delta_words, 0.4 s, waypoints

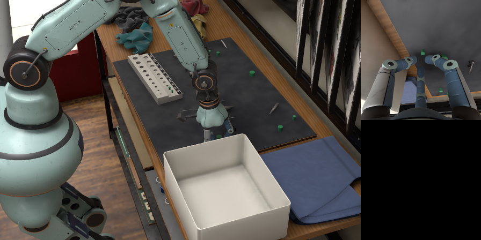R 76 1088 1264, 14 99 0, 47 -7 88, 20, tips 0 -18 147, 16 9 147, -16 9 146. Base. Camera 1151, -2 62 78, 100 3 0

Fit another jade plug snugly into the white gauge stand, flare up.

R down 31 away 6 close 1t500500500i500500500m499500501 B500500500
